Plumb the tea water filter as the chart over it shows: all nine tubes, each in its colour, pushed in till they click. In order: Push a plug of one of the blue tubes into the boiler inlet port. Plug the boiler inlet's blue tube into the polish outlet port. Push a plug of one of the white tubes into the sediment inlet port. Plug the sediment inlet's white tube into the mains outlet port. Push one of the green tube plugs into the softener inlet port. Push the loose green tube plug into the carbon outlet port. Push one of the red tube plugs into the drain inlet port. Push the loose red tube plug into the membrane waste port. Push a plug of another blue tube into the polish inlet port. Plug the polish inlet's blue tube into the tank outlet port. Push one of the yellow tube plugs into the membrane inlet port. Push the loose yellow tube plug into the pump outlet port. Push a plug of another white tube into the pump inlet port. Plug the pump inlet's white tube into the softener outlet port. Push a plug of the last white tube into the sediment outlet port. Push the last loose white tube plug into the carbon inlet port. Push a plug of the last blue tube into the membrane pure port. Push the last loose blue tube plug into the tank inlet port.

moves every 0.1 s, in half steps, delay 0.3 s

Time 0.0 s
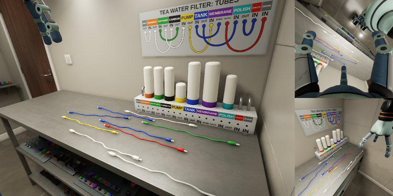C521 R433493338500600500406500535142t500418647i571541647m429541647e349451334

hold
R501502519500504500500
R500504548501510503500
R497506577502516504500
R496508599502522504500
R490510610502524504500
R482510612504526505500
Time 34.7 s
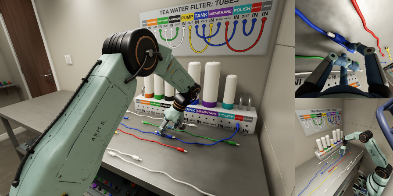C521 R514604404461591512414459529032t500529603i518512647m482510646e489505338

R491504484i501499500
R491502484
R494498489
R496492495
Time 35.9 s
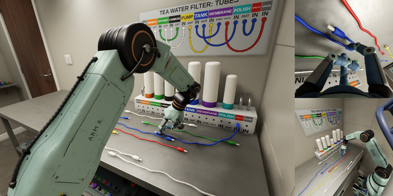C521 R514602403461591514415459533031t500529603i518511646m482510646e488503336

hold
R500504500
Ri501500500
hold
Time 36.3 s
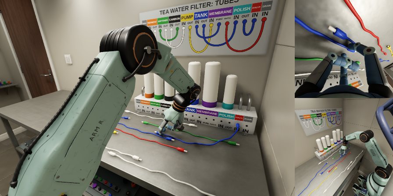C521 R514604403461591515415459534031t500529603i518511646m482510646e488504337

Ri501500501
hold
hold
Ri485491496m516492495
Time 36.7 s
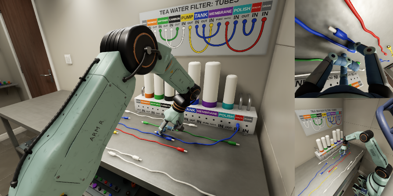C521 R514604403462591515415459534032t500529603i519511646m482510646e489504337

Ri482490492m517491493
Ri481490491m517490492
Ri481490487m517491489
Ri479492486m519493488
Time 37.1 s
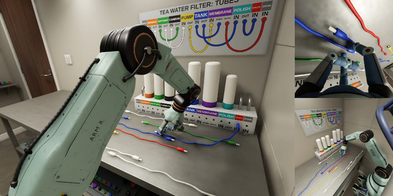C521 R514604403462591515415459534022t500529603i513507646m489507645e489504337

Ri480495487m519496489
Rt500500499i481497488m518498490
Ri482498489
Rm517499491
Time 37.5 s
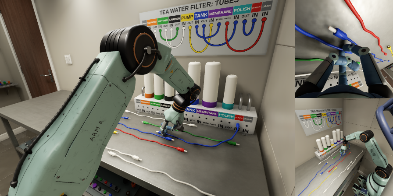C521 R514604403462591515415459534015t500529603i509499643m491498642e488504337

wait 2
R500496500
R502490499
R509476498
R520462497500504500500
R538452492500516500500
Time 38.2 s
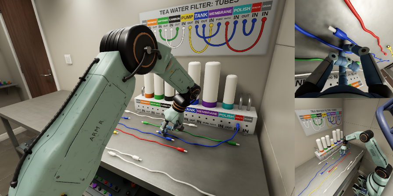C521 R514603403462591515415459534015t500529602i509499643m491498642e488504337

R557450486500528500500
R571462478500542500500
R580476473499556498500
R581490472499560498500
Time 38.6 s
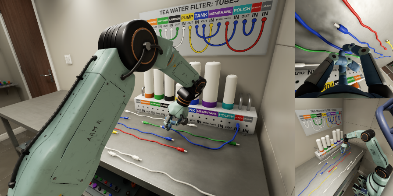C521 R520595402463591518418459541015t500528602i509499643m491498642e489502334

R580496471502562499500
R577500473502562499500
R575500474499562498500
R574500475499560498500
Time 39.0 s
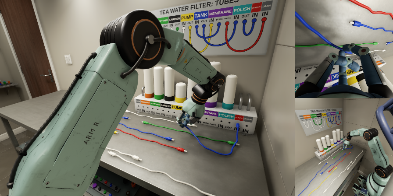C521 R538590397473591531441459570015t500529602i509499643m491498642e491499328

R575500477500560500500
R575500477500560500500
R576500479499562498500
R579502486500562497500
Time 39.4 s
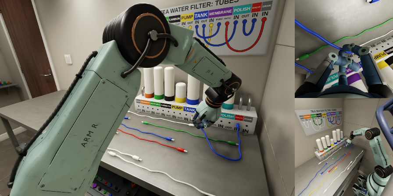C521 R555590391490591539479460589015t500528602i509499643m491498642e493498324

R579506496500558497500
R572510514500546500500
R561514529500532500500
R542516534499518498500
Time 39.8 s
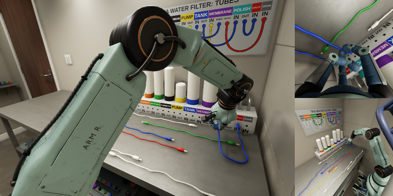C521 R573591388509591539521459589015t500529602i509499643m491498642e497500323

R524512529
R510506517
R503502508502500499500
R501500502
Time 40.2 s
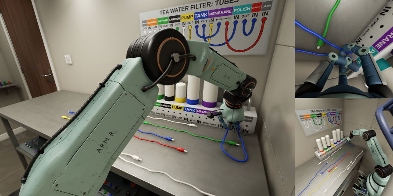C521 R585594393517592536539460583015t500529602i509499643m491498642e503508327

hold
R500500500
hold
hold
R502502506500502500500
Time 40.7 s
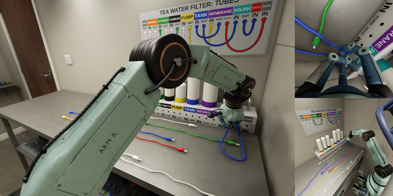C521 R585594395517591537539460583015t500529602i509499643m491498642e505510328

R506506511500504500500
R507506510500504500500
R506504505
R507504502
R507504502
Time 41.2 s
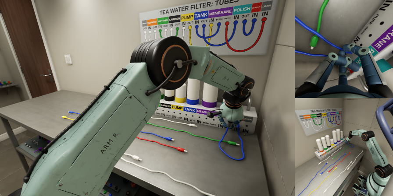C521 R586595397518591536541460582015t500529602i509499643m491498642e505511329

R506504501
R504502502
R502500503
R500498507
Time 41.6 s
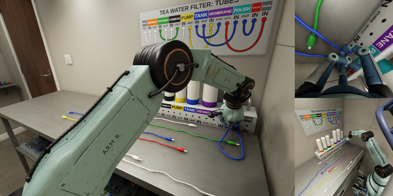C521 R588596397518591536541460582015t500528602i509499643m491498642e506512330

R504498512
R508498514
R509498516
R509498516t500500501
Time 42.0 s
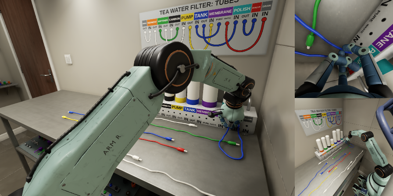C521 R588596398518592536541460582015t500529602i509498643m492497642e507513330

Ri482503491m516504493
Rm515505494
Rt500500499i482504492
hold
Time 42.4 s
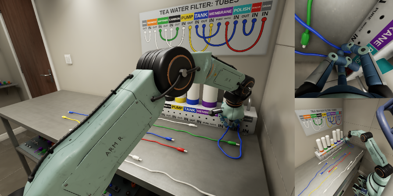C521 R589595400518592536542460582018t500529602i510495641m492493641e508515331

R504502509502500499500
R507502512509500496500
R510500517514502492500
R513498521517502490500
R515498524519502489500
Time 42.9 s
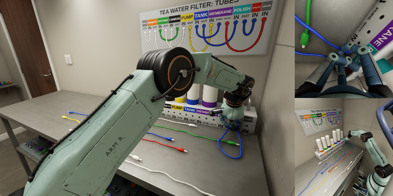C521 R589596400518591537541459581018t500529601i510494641m492493640e508516331

R515500524517502490500
R516500525516504491500t500500501
R513500525514502492500
R515500527510502493500
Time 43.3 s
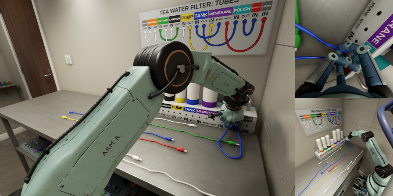C521 R591595402524585547540447575023t500529601i510489639m492488638e507513330

R516502528t500500499
R515502527
R513502525
R513502525
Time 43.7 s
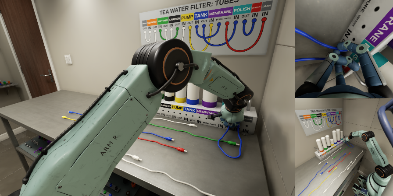C521 R591595404528581552539441571029t500529602i510484636m492483635e506512329

hold
hold
R508504514503500498500
R501504504
R495504496502500499500
